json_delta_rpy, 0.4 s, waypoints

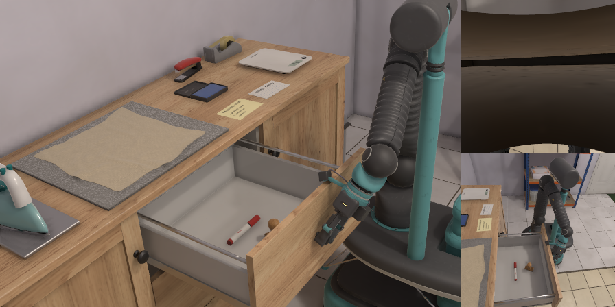R 49 499 86, 37 41 -83, 0 -90 -44, 33. Camera -497 1482 974, 56 -67 -49, -79 -60 -8

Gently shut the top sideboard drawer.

{"arm": {"position": {"x": 79.6, "y": -0.2, "z": 0.8}, "rotation": {"roll": 0.0, "pitch": -4.2, "yaw": -2.3}, "grip": 0.01}}
